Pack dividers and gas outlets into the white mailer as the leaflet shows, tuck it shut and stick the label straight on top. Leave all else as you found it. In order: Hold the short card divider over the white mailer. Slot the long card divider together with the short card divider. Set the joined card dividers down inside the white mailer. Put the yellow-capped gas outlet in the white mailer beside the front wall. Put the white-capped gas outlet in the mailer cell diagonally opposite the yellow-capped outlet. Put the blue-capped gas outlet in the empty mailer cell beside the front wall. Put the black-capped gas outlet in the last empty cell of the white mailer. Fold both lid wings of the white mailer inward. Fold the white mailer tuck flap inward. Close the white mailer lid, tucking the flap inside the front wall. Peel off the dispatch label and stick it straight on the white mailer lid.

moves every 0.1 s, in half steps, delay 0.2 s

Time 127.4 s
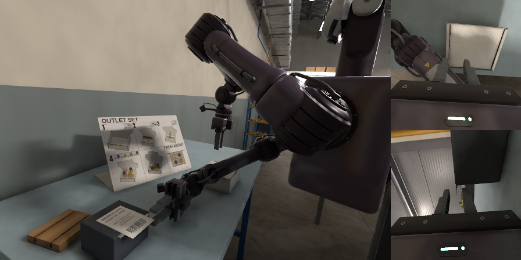C511 R477582361456500410500600500024e579553449 L528557450496600501544501590030e506468381

R497498487
hold
hold
hold
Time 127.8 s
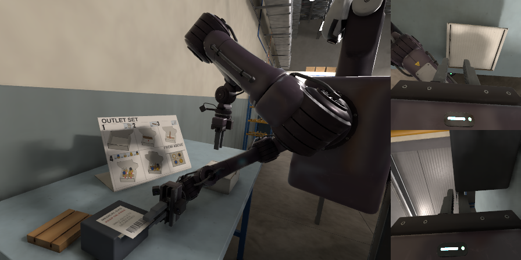C511 R476582358455500410500600500000e577553446 L528557450496600501544500590030e506468381

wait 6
R504498502
hold
hold
R513494500 L499498535
R520488496 L493498572500500497500
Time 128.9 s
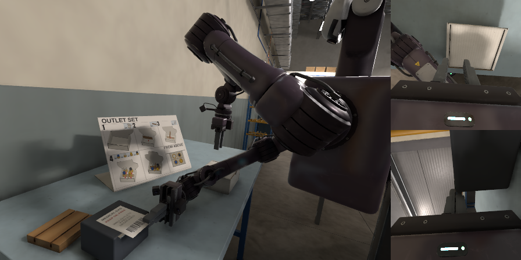C511 R476582358456500410500600500000e577553446 L528557450496600501544500590030e506468381

R527484495 L493498585
R528480492 L494496576499500498500
R530468485 L497496542
R531458481e509490526 L499496511
